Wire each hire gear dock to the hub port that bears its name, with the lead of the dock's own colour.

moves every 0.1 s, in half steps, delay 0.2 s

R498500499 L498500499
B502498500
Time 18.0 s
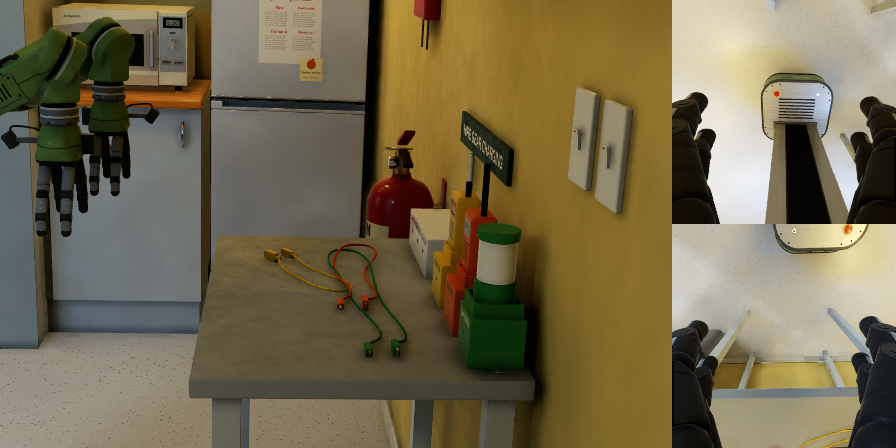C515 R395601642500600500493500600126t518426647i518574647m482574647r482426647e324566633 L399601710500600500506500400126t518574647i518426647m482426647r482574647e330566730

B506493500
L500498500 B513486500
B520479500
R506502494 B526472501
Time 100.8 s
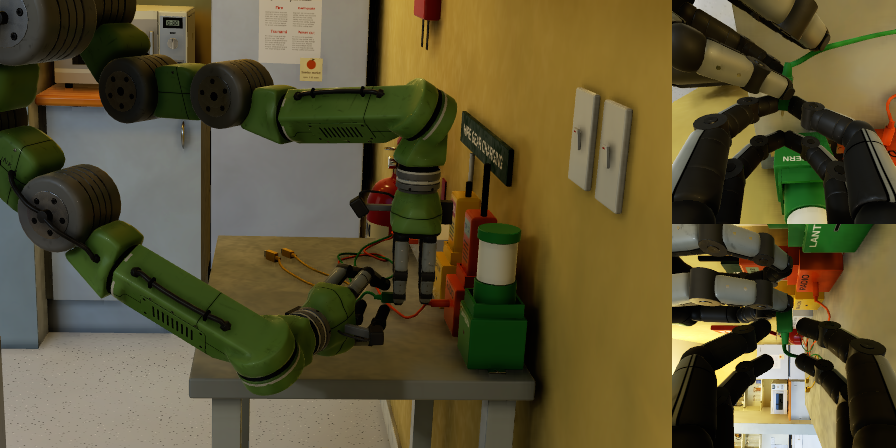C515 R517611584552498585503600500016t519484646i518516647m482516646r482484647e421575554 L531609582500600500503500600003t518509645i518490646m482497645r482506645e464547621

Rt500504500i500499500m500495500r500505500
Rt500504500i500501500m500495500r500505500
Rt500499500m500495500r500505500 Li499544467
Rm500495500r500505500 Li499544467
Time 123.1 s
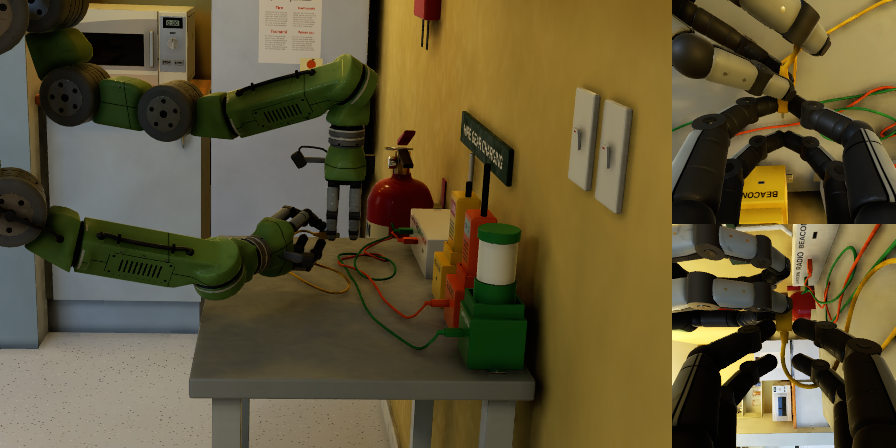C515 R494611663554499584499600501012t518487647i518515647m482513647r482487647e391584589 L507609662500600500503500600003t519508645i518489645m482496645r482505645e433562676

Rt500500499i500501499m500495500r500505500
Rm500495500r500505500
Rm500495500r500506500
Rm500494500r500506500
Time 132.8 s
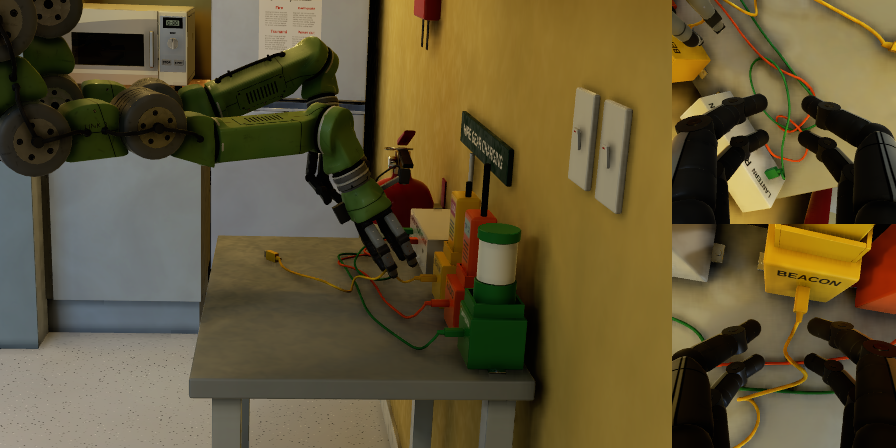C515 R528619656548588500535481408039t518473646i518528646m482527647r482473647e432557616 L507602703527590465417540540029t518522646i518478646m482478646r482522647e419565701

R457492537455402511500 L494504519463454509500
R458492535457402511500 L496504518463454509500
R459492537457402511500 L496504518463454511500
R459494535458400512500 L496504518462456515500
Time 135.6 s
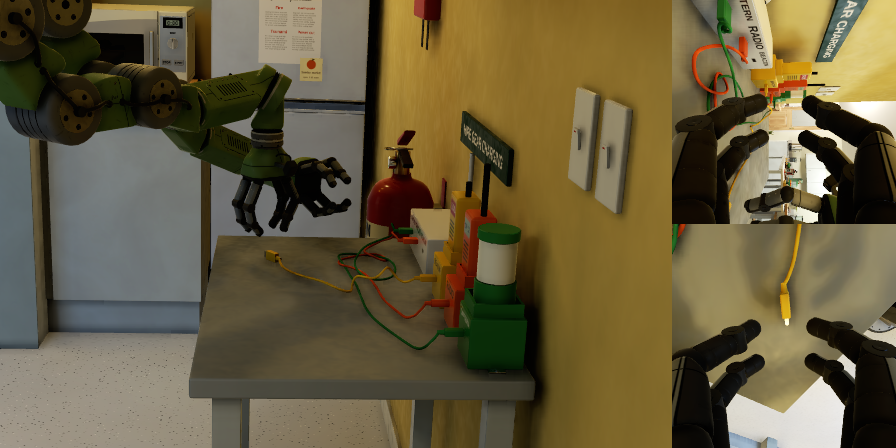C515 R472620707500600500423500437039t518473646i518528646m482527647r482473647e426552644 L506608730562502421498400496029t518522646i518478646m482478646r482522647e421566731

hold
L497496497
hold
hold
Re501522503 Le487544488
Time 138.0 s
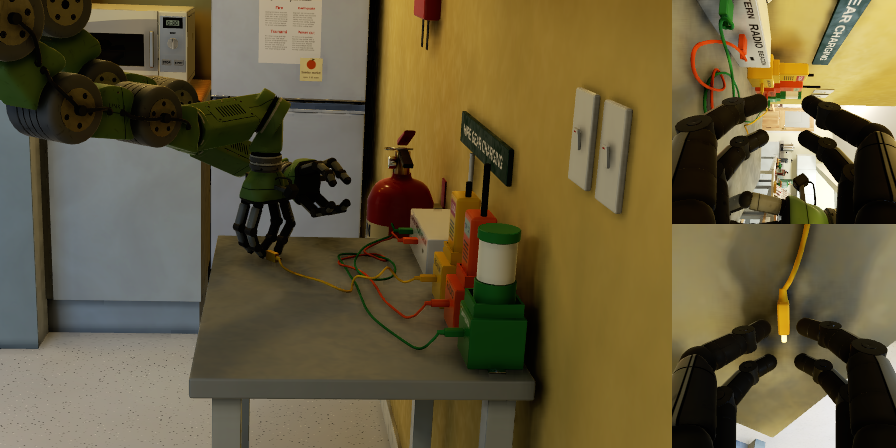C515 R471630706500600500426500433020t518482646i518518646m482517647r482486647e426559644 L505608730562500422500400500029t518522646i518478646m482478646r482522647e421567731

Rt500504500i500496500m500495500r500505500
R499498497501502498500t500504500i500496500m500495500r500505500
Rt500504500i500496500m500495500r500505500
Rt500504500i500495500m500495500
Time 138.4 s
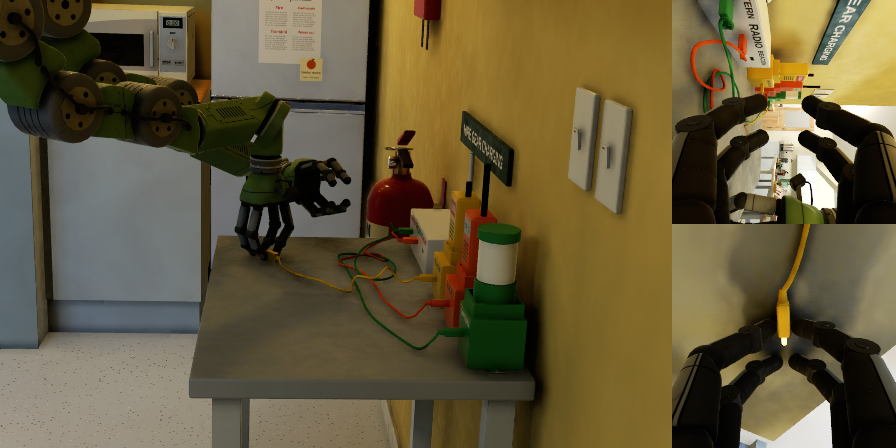C515 R471631706500600500425500434011t518487646i518514646m482511647r482492647e426559644 L505608730562500422500400500029t518522646i518478646m482478646r482522647e421567731

Rt500505498i500491497m500491496r500509496
R497498497t500518490i500473485m500474484r500526483
Rt500529481i500460470m500461469r500540468
Rt500531479i500456466m500458465r500542464
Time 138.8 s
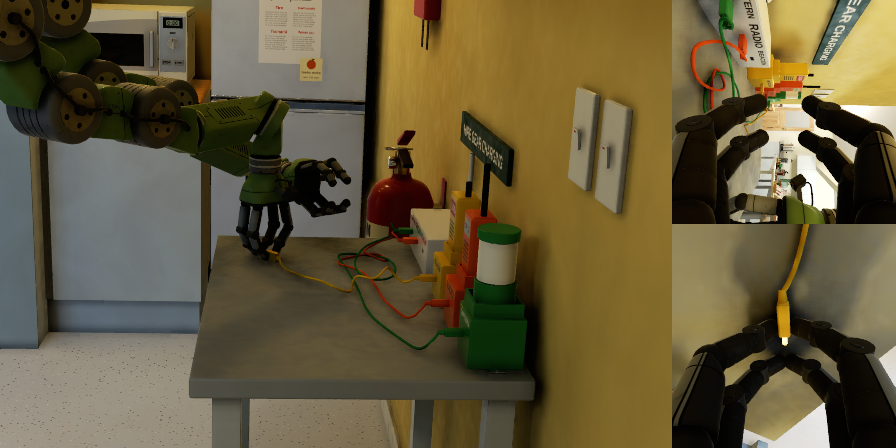C515 R471631706500600500425500434005t518490646i518511646m482506646r482496646e426560644 L505608730562500422500400500029t518522646i518478646m482478646r482522647e421567731

R497498495t501531479r500542464
R495496494
hold
Rt500530480
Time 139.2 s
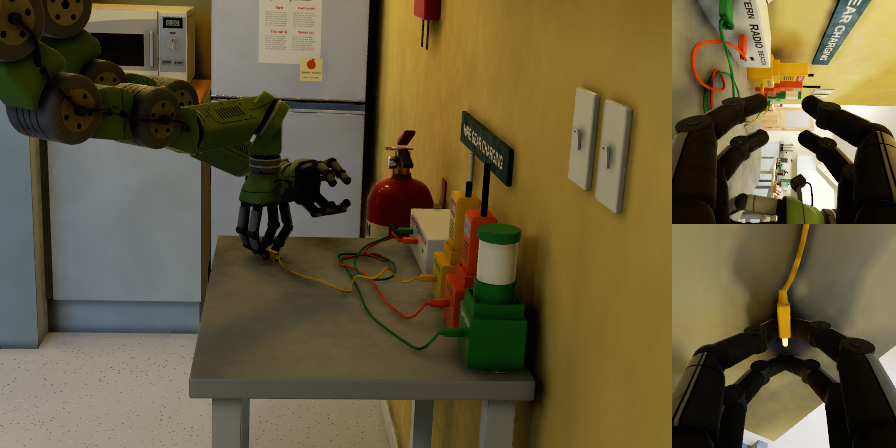C515 R471631706500600500425500434003t518492645i518510646m482505645r482496645e426560643 L505608730562500422500400500029t518522646i518478646m482478646r482522647e421567731

hold
R499498497
R499494497 L496498499e499504502
R499488497 L491498501e496510501
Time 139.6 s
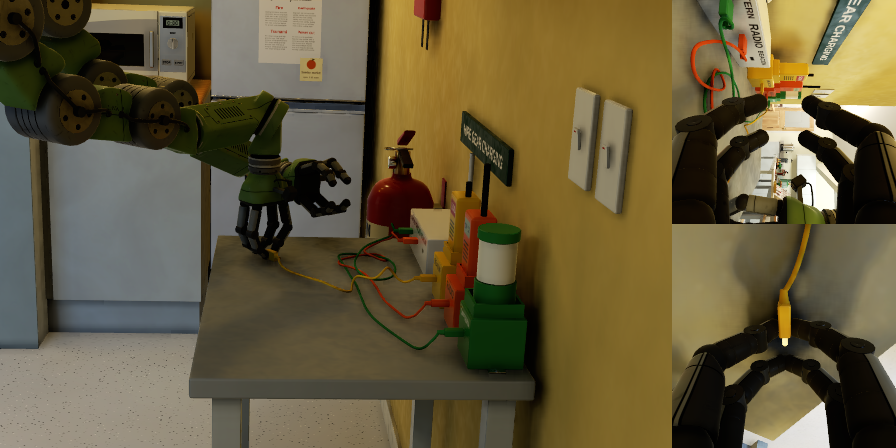C515 R471631706500600500425500434003t519492645i518510646m482505645r482496645e426560643 L505608730562500422500400500029t518522646i518478646m482478646r482522647e421567731

R501478496500504500500 L484498503e490516499
R509466492500512500500 L477498505e485516500
R525458487502528501500 L470500503e480522496
R543454478500546500500 L465502497e475528488
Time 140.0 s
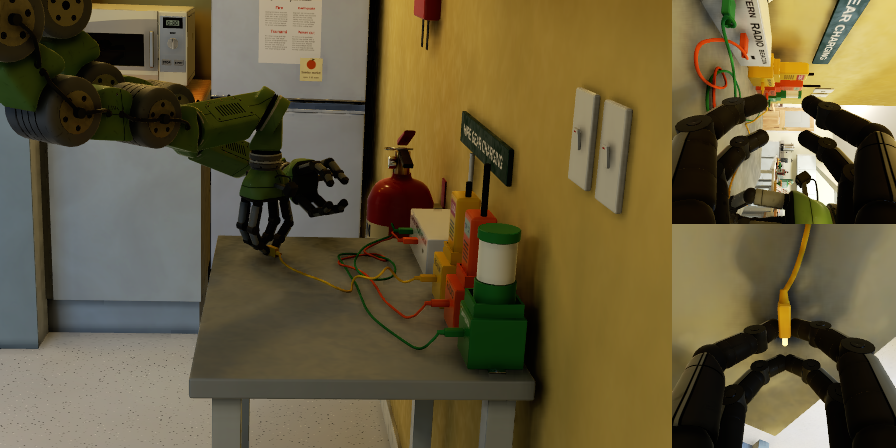C515 R472627706500600500423500437003t519492645i518510646m482505645r482496645e426558643 L503608731562500422500400499029t518522646i518478646m482478646r482522647e418569730

R560456471499566502500 L464502489e469536478
R572462466500584500500 L463502478e463540470
R575466461500594500500e548470494 L463502465e462538461
R572468458500596500500 L463502453
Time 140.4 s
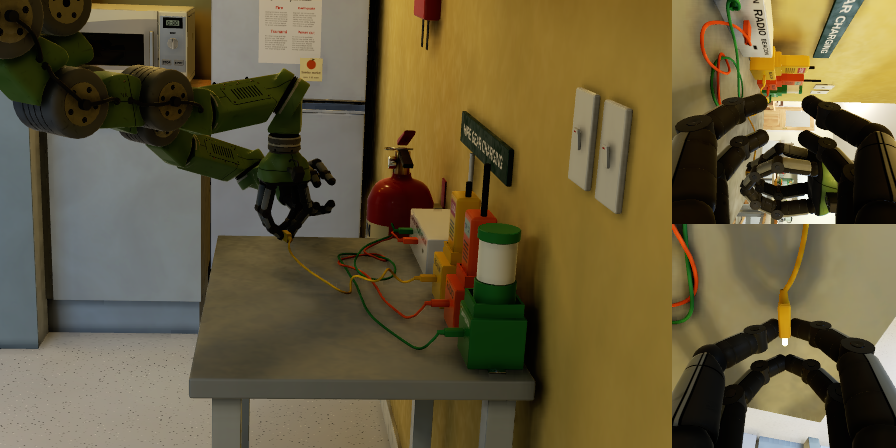C515 R482620702500600500405500468003t519492645i518510646m482505645r482496645e431552643 L497609730562501422500400499029t518522646i518478646m482478646r482522647e413574727

R566470458500596500500e543476490 L465502439
R557472459501598498500 L465502426498502499500
R547478458501598498500e531486487 L466504414
R540480458500600500500e526486483 L469504404
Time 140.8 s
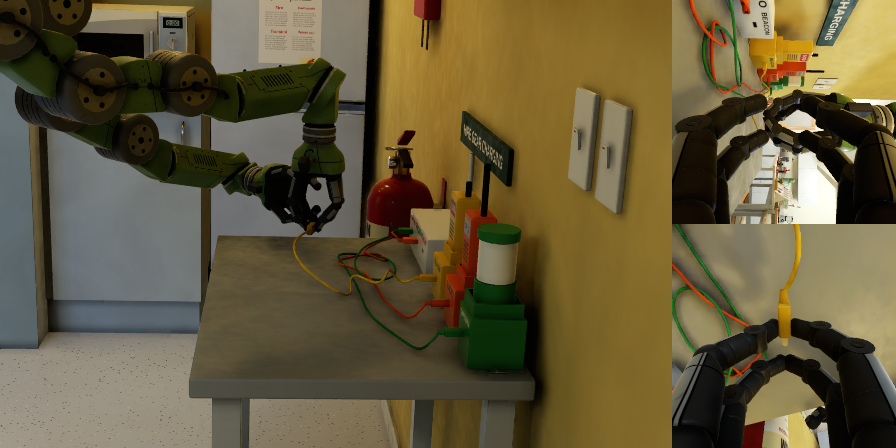C515 R497614694500600500406500535003t519492645i518510646m482505645r482496645e440546641 L490610720562501422500400499029t518522646i518478646m482478646r482522647e404581716

R532482458500594500500 L477502400
R525484462500588500500e516496484 L487502402
R517488467501574498500 L501502412
R510492476501556498500 L511500432
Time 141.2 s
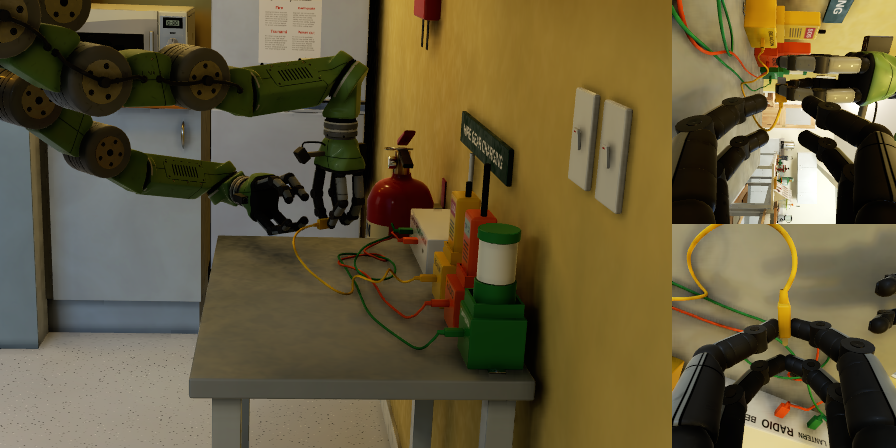C515 R506610686500600500450500587003t519492645i518510646m482505645r482496645e446543637 L485610701562501422500400500029t518522646i518478646m482478646r482522647e394585701

R504496482500536500500 L515498452
R501496492500518500500 L513500471
R497498495 L509500484
L502498492
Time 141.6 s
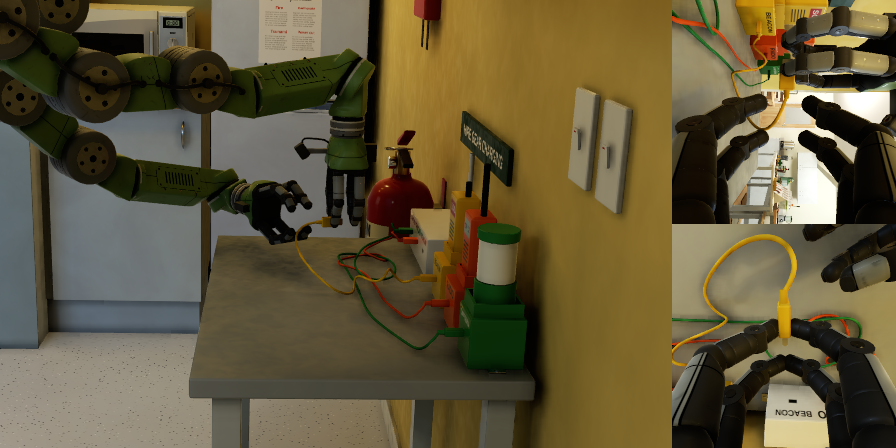C515 R508609682500600500485500599003t519492645i518510646m482505645r482496645e447543635 L488611687562500421500400500029t518522646i518478646m482478646r482522647e390586694

hold
hold
L499498497
Re506486502 L501498496t500499500i500501500m500501500r500498500e507486504
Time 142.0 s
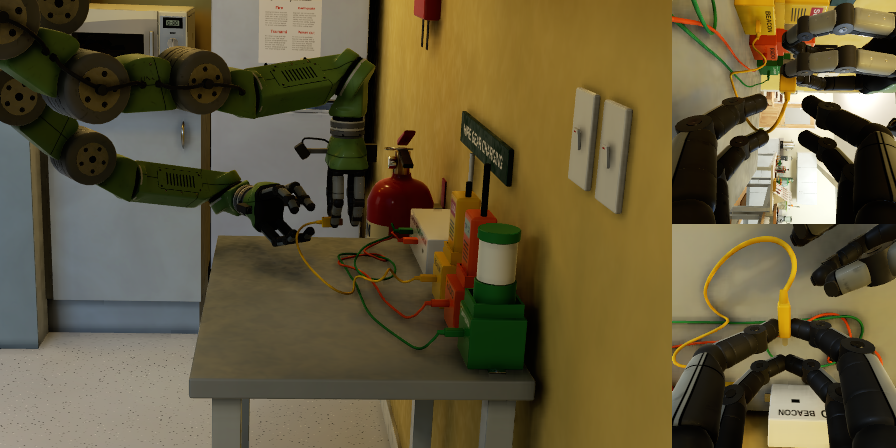C515 R508609682500600500485500599003t519492645i518510646m482505645r482496645e446544634 L489611687562500421500400500029t518522646i518478646m482478646r482522647e390586694

L504498493501500498500t500491497i500512496m500512496r500487496
L509498486502498494500t500498500i500501500m500502500r500498500
L515498478500498494500t500493498i500509498m500509497r500490497
Ri501456466 L519496472500498494500t500503502i500496502m500496502r500505502
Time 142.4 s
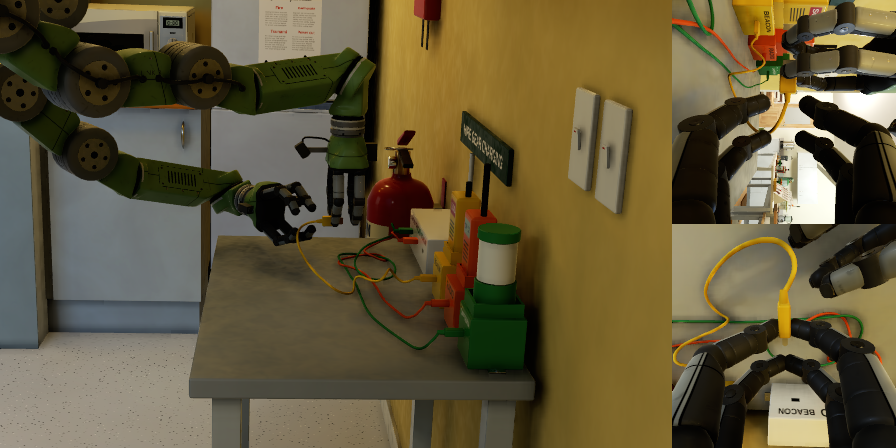C515 R508609682500600500485500599003t519492645i518510646m482505645r482496645e447542634 L490611686562499422498400500017t518517645i518484644m482484645r482515645e391585694

Ri501456466 L520496471
Ri501456466 L516496476m500493503
Ri501456466 L512496483
Ri501456466 L506498489501500498500m500498501
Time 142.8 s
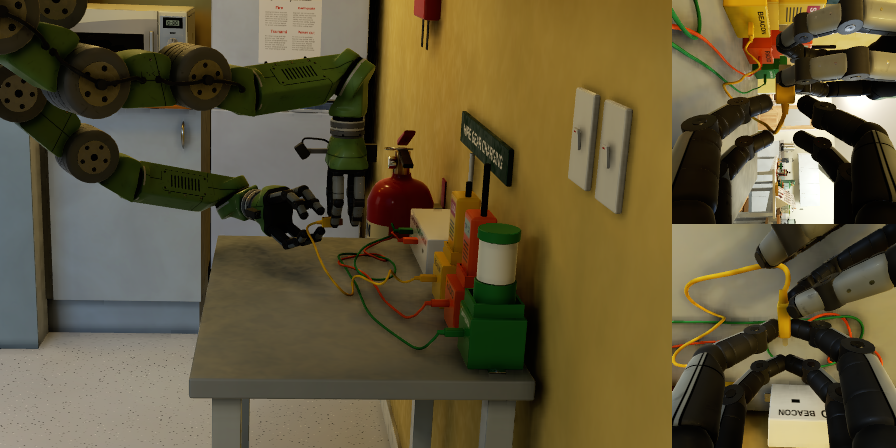C515 R508609682500600500485500599003t518492645i518510646m482505645r482496645e446542634 L494610680563497422496400500023t518520647i518481646m482481646r482519647e392585694

Ri501456466 Lm500500499
Ri501456466 L499498497
Ri501456466
Ri502456466
Ri502456466
Ri502456466
Ri502456466
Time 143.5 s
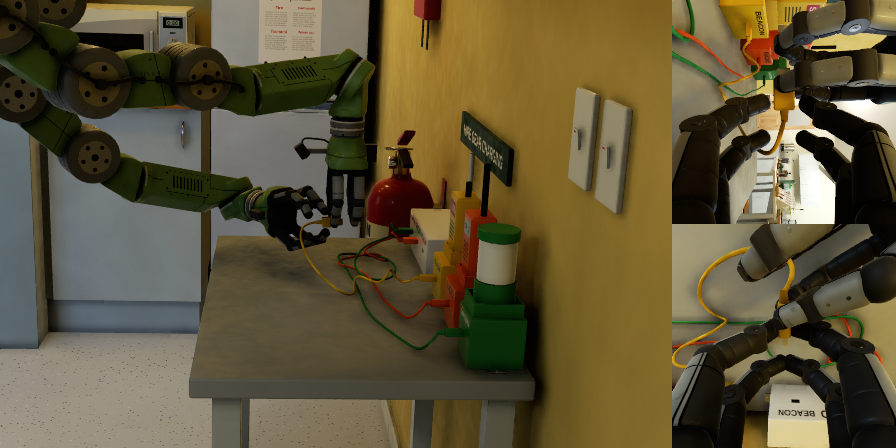C515 R508609682500600500485500599003t518492645i518510646m482505645r482496645e446542634 L495610679563497422495400500023t518520647i518480646m482480646r482519647e392585693

Ri502456466 L498500499
Ri502456466
Ri502456466
Rt499530480i502456466 L499498497
Ri502456466 Lt500496500i500502501m500502501r500497500
Ri502456466 Lt500494500i500504501m500504501r500495500
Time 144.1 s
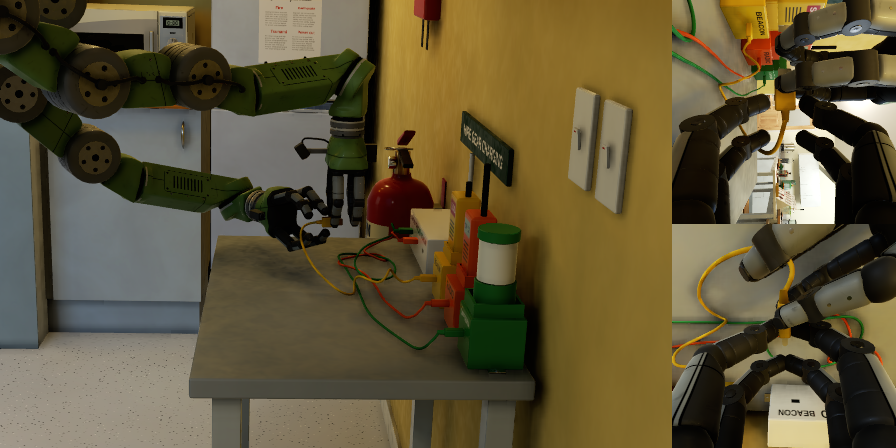C515 R508609682500600500485500599003t518492645i518510646m482505645r482496645e446542634 L495610679563497422495400500024t518520647i518480646m482480646r482519647e392585694

Rt501530480i502456466 Lt500494500i500505500m500504500r500495500
Ri502456466 Lt500494500i500506500m500506500r500495500
Ri502456466 Lt500500499i500506500m500506500r500495500
Ri502456466 Li500501499m500505500r500495500
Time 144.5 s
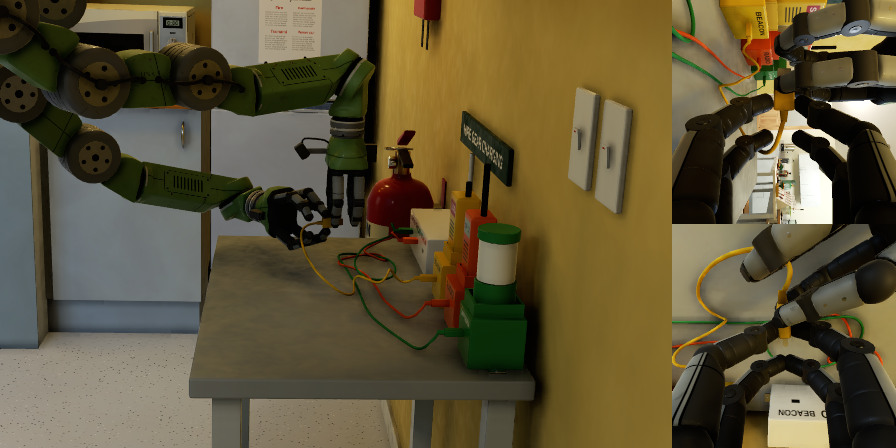C515 R508609682500600500485500599003t518491645i518510646m482505645r482496645e446542634 L495610679563497422495400500015t518515648i518484647m482484647r482514647e392585694

Ri502456466 Lm500506500r500494500
Ri502456466 Lm500506500r500494500
Ri502456466 Lm500506500r500494500
Ri502456466 Li500501500m500502499r500498499
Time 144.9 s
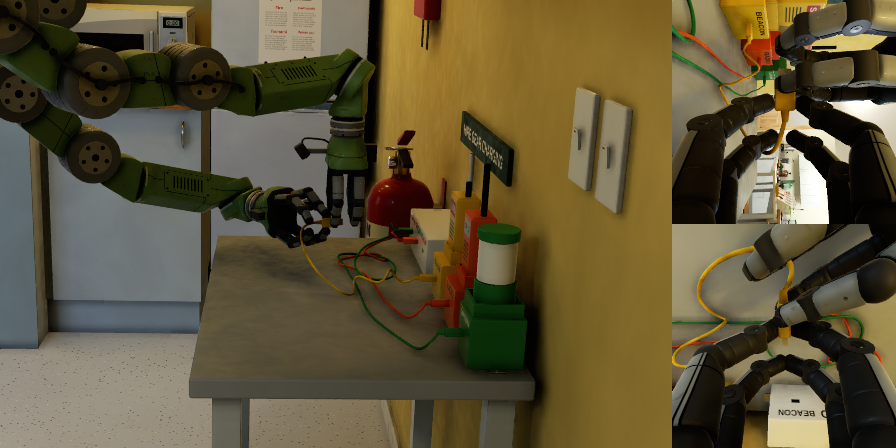C515 R508609682500600500485500599003t518492645i518510646m482505645r482496645e446542634 L495610679563497422495400500016t518516647i518484647m482490647r482508647e392585694

Ri502456466 Lt500483493i500525489m500523487r500477487
Ri502456466 Lt500468481i500544471m500542467r500459467
Ri502456466 Lt500459470i500553453m500550450r500451449
Rt500523487i502464477m500466477r500534476 Lt500460471i500552454m500549451r500452451
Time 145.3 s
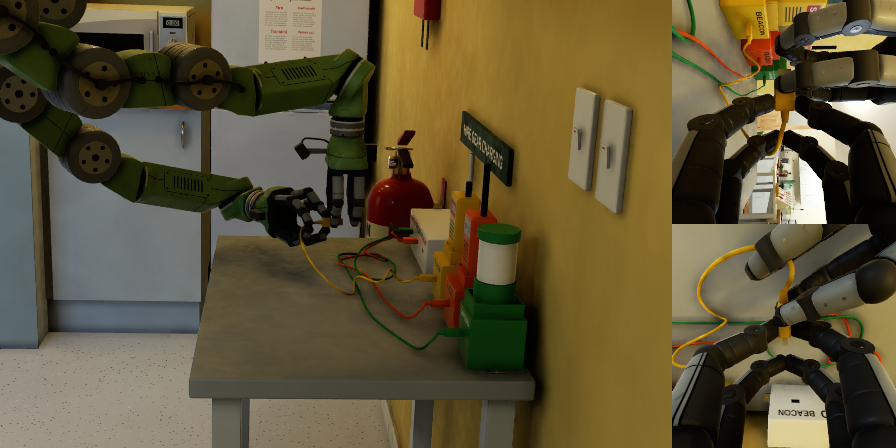C515 R508609682500600500485500599003t518492645i518510646m482505645r482496645e446542634 L496610679563497422495400500012t518514646i518487646m482495646r482504645e392585694

Rt500508496i501486494m500487494r500513494 Lm500548452
R499496497t500499500i500500501m500501500r500500501 Lr500452452
R499494497t500499500i500501500r500499500
Rt500499499i500501499m500501499r500499499
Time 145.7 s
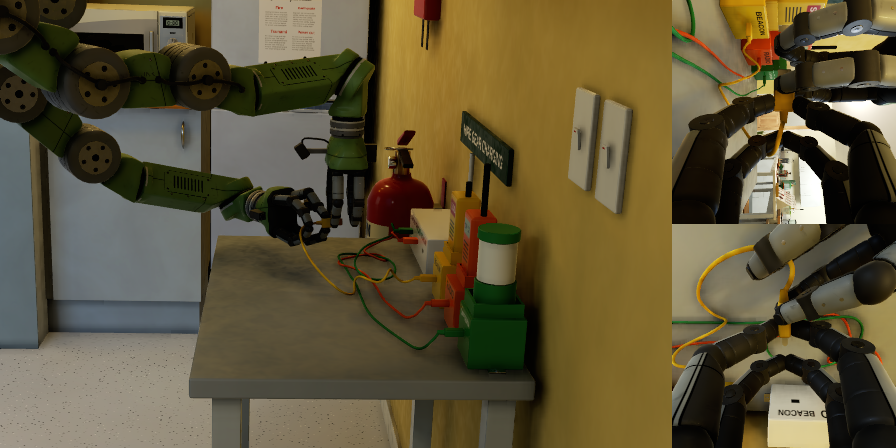C515 R508609682500600500485500599006t518490646i518512646m482507646r482495646e446542635 L496610679562497422495400500010t518513645i518486646m482495645r482504645e392585694

R499494497t500499499i500501499m500501499r500498499
R499490497t500494500i500505500m500506500r500493500
R503478497t500490501i500509500m500510501r500488501
R507468498t500493501i500507500m500510501r500488501
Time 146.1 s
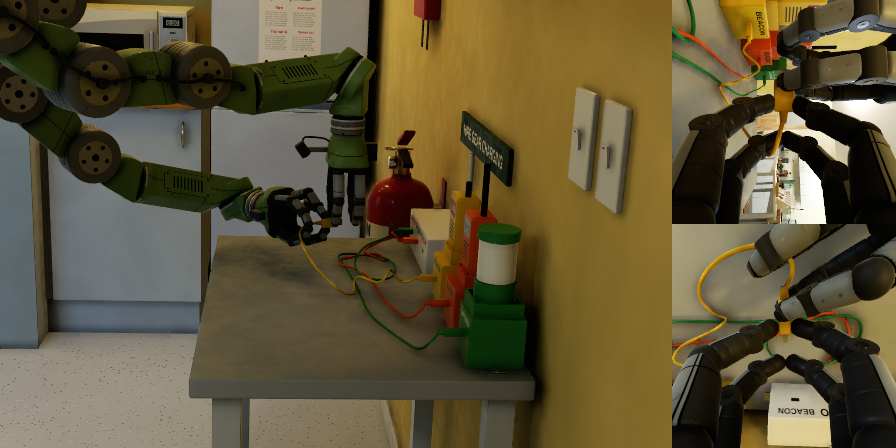C515 R508608682500600500485500599011t518487645i518515646m482510645r482492646e447541635 L495610679563497422495400500010t518513645i518486646m482495645r482504645e392585694

R507468498t500497501i500503500
R503478497
R501486498
hold
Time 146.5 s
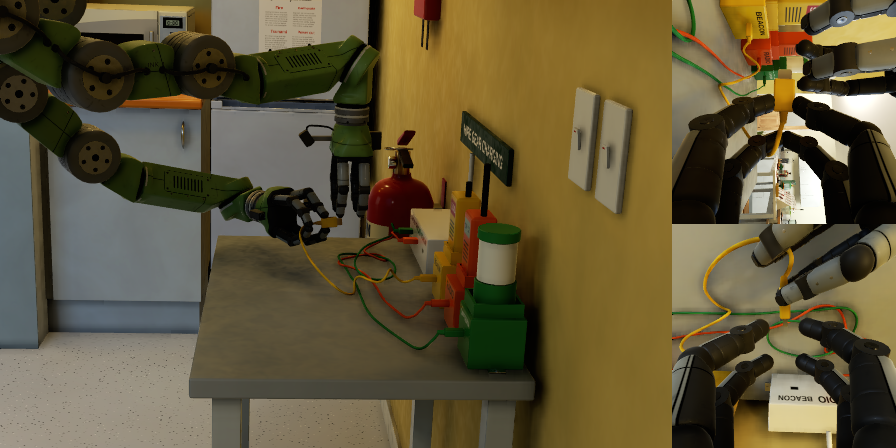C515 R510602682500600500485500599025t518480646i518521646m482519646r482481647e448537635 L495610679563497422495400500010t518513645i518486646m482495645r482504645e392585694

hold
hold
R498496485
R503494471
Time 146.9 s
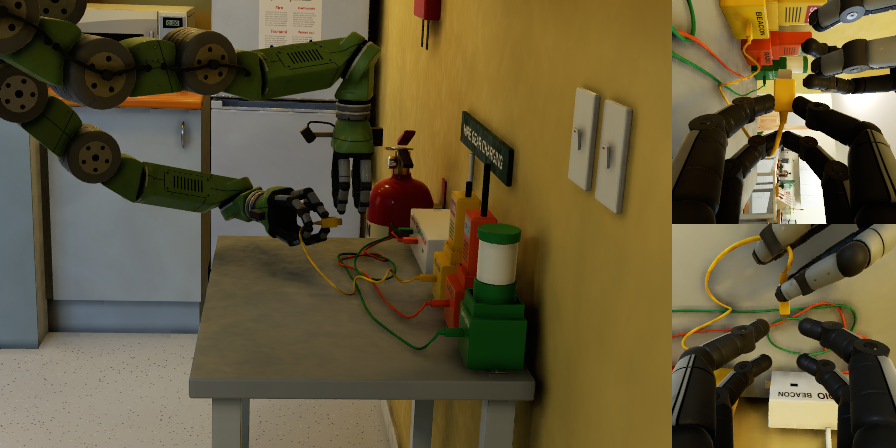C515 R510602683500600500485500599024t518480647i518520646m482519646r482480647e448537635 L495610679563497422495400500010t518513645i518486646m482495645r482504645e392585694

R507490452 L499498497502498501500
R510488436 L501498498506498500500
R509488417 L508500502517494499500
R506490408 L515502507529490501500
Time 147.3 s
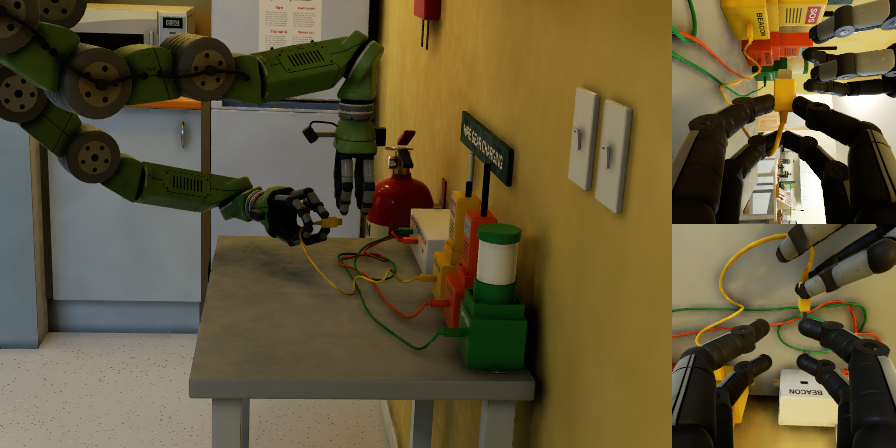C515 R512600674501600500485500599024t518480647i518520646m482520646r482480647e448540630 L496611679563498422495400498010t518513645i518486646m482495645r482504645e392585693

R499494403e491534449 L522504509544488501500
R493498410 L530506512556486501500
R491502424 L536508513564488503500
R491504441 L539512515567490507500
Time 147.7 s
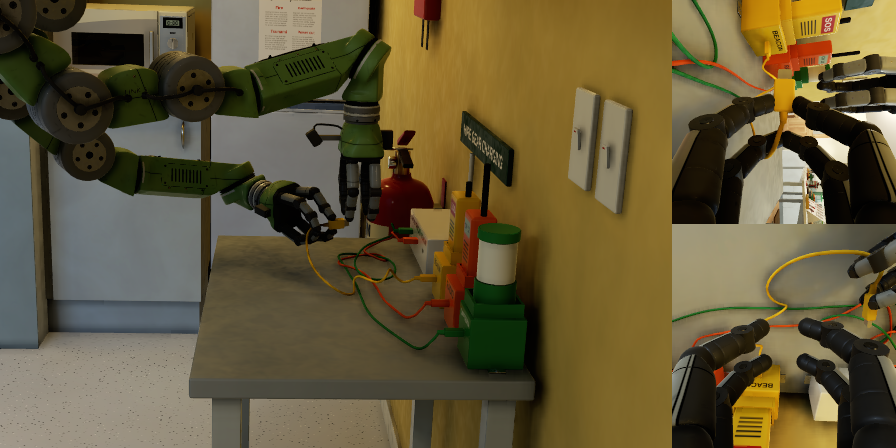C515 R513599658501600501485499599024t518480647i518520646m482520646r482480647e446544622 L500612681568516428497403475010t518513645i518486646m482495645r482504645e390584692

R494502465 L541512515569492507500
R497502482 L542516513570494510500
L544518514570498512500
R497498497 L546520513570502516500
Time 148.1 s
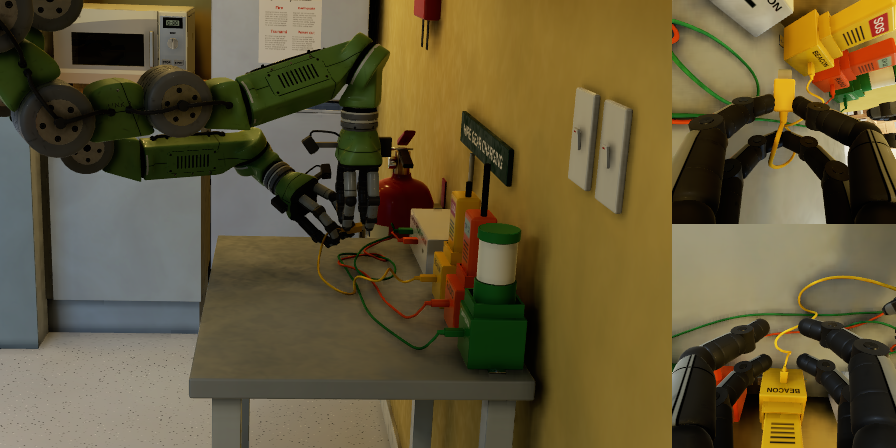C515 R512600647501600501485499599024t518480647i518520646m482520646r482480647e443549615 L508616685570549449503425433010t518513645i518486646m482495645r482504645e391580691

L547524511569504520500
L548524509567506521500
L546522506560508523500
L544520506550508522500
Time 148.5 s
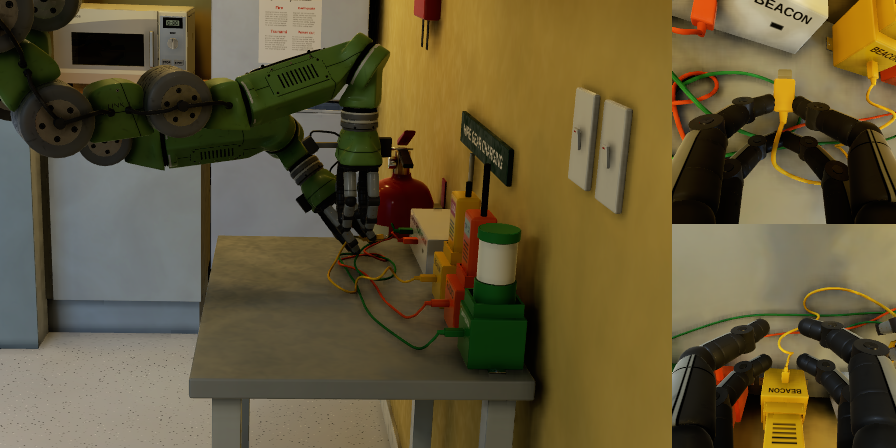C515 R512600647500600500485500599024t518480647i518520646m482520646r482480647e443549614 L519622689560577481508471405010t518513645i518486646m482495645r482504645e405575690

L539514504536504518500
L529510503524502512500
L518502502511502506500
L508500501504502501500
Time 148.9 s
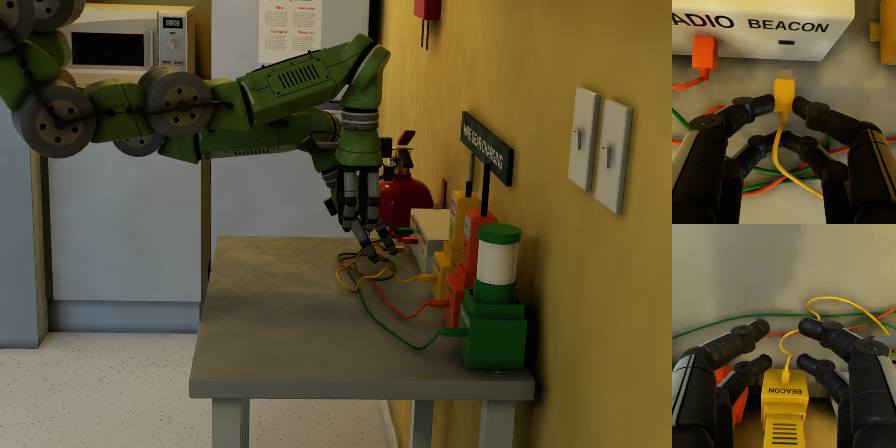C515 R513600647500600500485500599024t518480647i518520646m482520646r482480647e443549614 L528626691549587502506499400010t518513645i518486646m482495645r482504645e419570687

hold
hold
hold
hold
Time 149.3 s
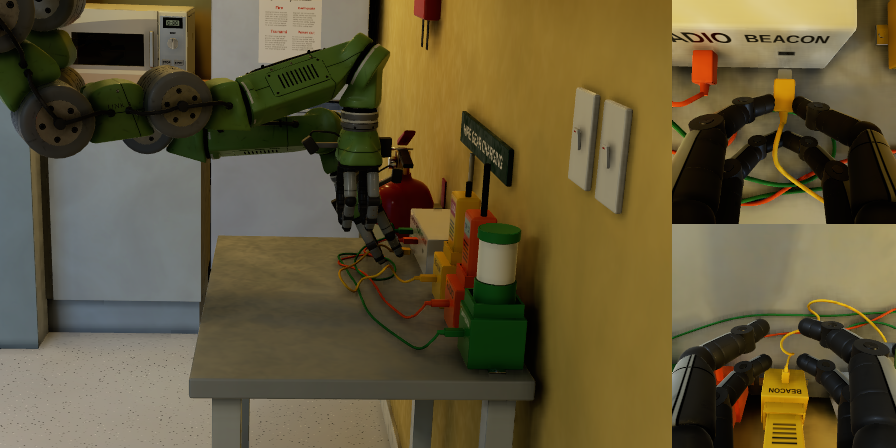C515 R512600647500600500485500599024t518480647i518520646m482520646r482480647e443549614 L529626691549587503505500400010t518513645i518486646m482495645r482504645e421570687

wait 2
R498500499 L498498499
hold
R498498499
hold
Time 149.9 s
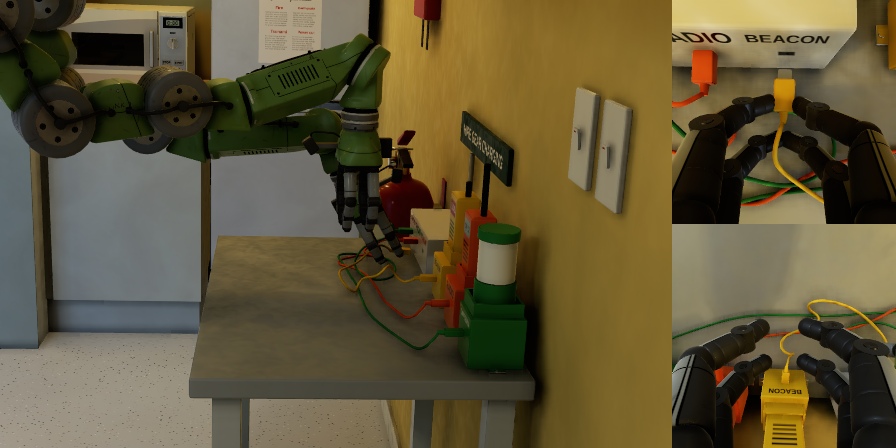C515 R512600647500600500485500599024t518480647i518520646m482520646r482480647e443549614 L529626691549587503505500400010t518513645i518486646m482495645r482504645e421570687

hold
L501498498
L505498497500498500500
L509498497
L511498497
L513496498501498498500
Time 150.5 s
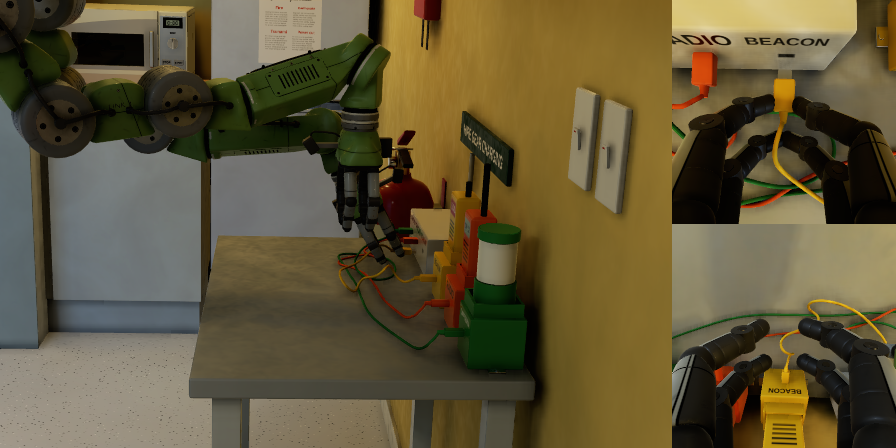C515 R512600647500600500485500599024t518480647i518520646m482520646r482480647e443549614 L530626691549587503506500400010t518513645i518486646m482495645r482504645e422569687

L513498498
L509498499
L504498499
L504496499
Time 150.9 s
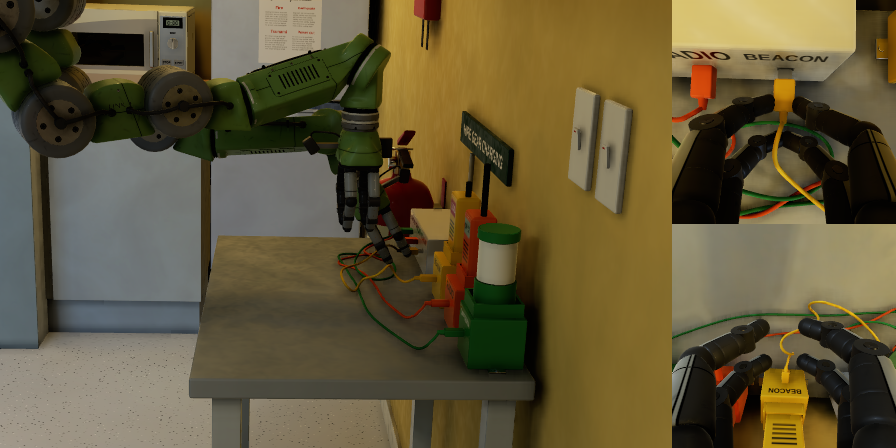C515 R513600647500600500485500599024t518480647i518520646m482520646r482480647e443549614 L533626691549587504507500400010t518513645i518486646m482495645r482504645e424568687

hold
hold
L507498498
L511496499
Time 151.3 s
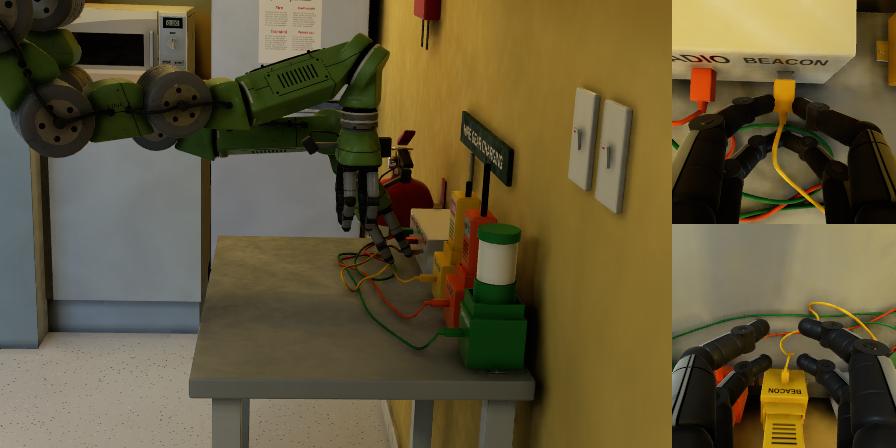C515 R512600647500600500485500599024t518480647i518520646m482520646r482480647e443549614 L533626691549587504507500400010t517512645i518486646m482495645r482504645e425568687

L515496498
L519496500t502462473
L521496498
L523494499
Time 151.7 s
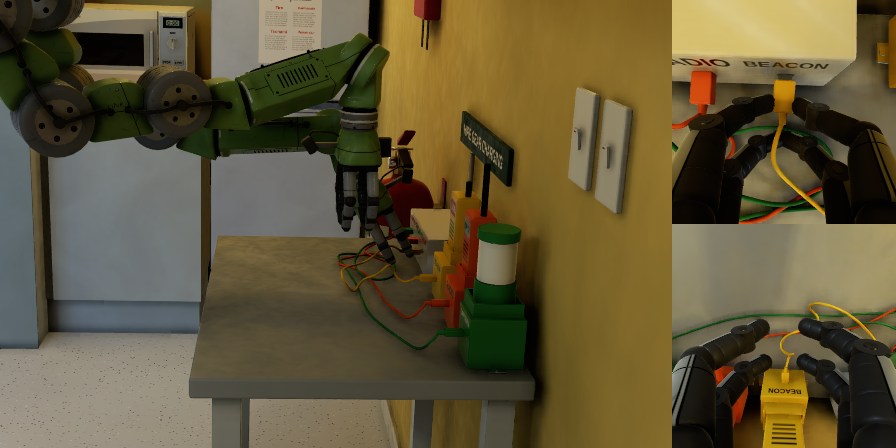C515 R512600647501600500485500599024t518480647i518520646m482520646r482480647e443549614 L534626691549587504507501400010t517512645i518486646m482495645r482504645e427567687

hold
hold
hold
hold
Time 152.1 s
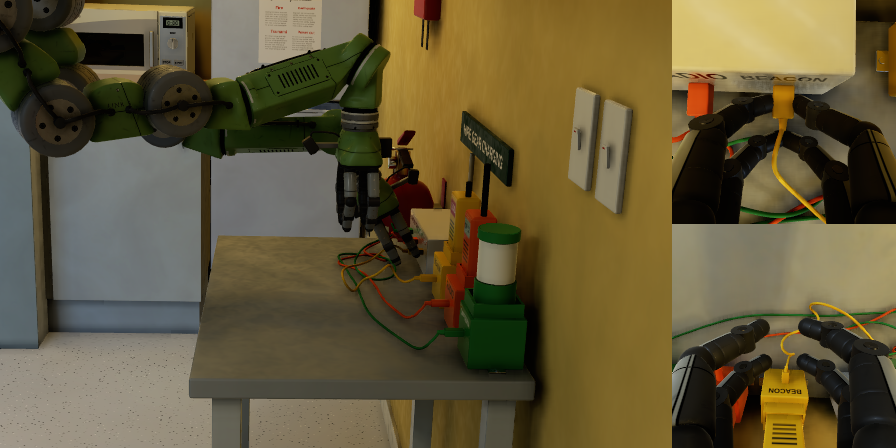C515 R512600647500600500485500599024t518480647i518520646m482520646r482480647e443549614 L536626691549587504507501400010t519512645i518486646m482495645r482504645e429567687

L504496499
L500496500
L498496499
L496498499
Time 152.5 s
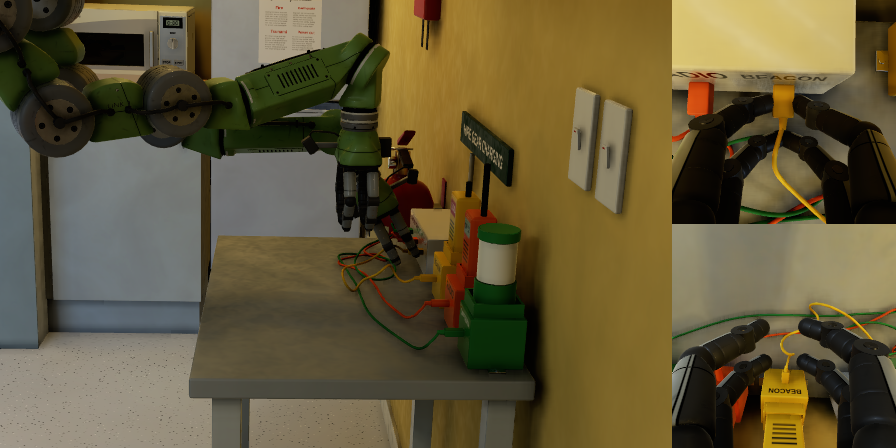C515 R512600647500600500485500599024t518480647i518520646m482520646r482480647e443549614 L536626691549587504507500400010t519512645i518486646m482495645r482504645e429567687

L494498498
hold
L496498499
R496498499
